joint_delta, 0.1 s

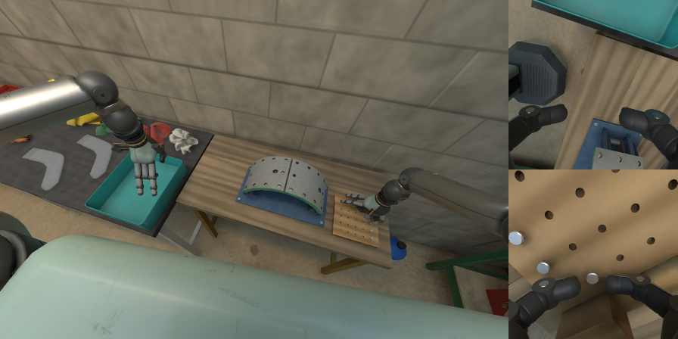R joints 60 48 -100 63 -52 -4 51, 510 -430 832, 0 0 -100, 58 81 0, 21, tips 0 -20 129, 23 102 129, 0 18 130, -23 101 130. L joints 85 75 -92 112 -83 -3 -48, 435 414 1094, 0 -1 -100, 99 10 0, 45, tips 0 33 129, 23 -103 129, 0 -31 131, -23 -102 130. Torso joints 933. Base. Head 10 56. Camera 126 13 1648, 55 10 -83, 17 -98 0

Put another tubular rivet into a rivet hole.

R497495500494504498499499t500500500i500500500m500500500r500502499 L500500500500500500500499t500500500i500500500m500499501r500500500 B500500500
